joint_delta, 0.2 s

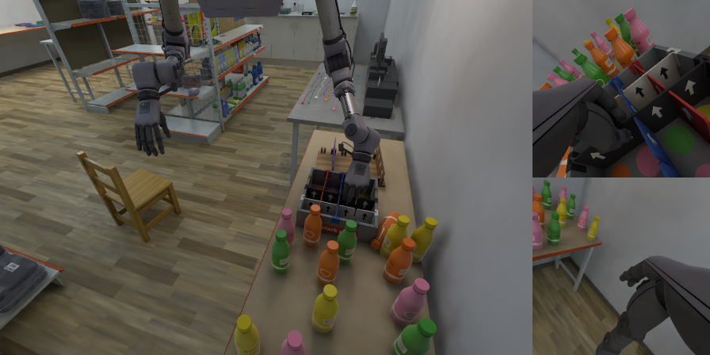R joints -42 12 135 10 -52 8, 266 -275 1066, 4 11 -99, 100 4 5, 96, tips 15 -12 123, 26 105 124, 5 106 125, -16 106 122, -40 102 103. L joints -18 21 82 60 -31 -53, 326 358 852, 9 -5 -99, -91 39 -10, 0, tips 15 -38 124, 21 -53 125, 5 -52 126, -12 -42 56, -28 -40 51. Torso joints 719. Base. Camera 1009 70 1496, -78 -1 -62, 1 100 -2

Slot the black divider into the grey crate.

L499501502498500503503t500502500i500498500m500498499r500500500l500500501 B500500500
